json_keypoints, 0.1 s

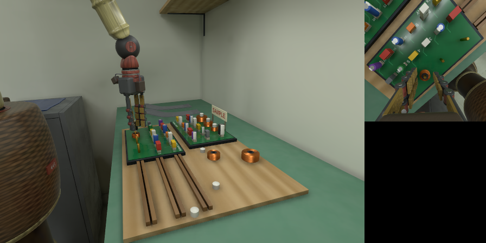R 461 146 86, 0 0 -100, -59 -81 0, 39. Camera 511 -604 325, 16 94 -31, 98 -18 -4
{"arm": {"points": [461.4, 146.3, 205.8, 478.7, 169.8, 85.7, 443.9, 122.5, 85.8]}}

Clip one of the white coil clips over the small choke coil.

{"arm": {"points": [494.5, 123.2, 221.4, 510.6, 142.2, 101.3, 478.1, 103.7, 101.4]}}
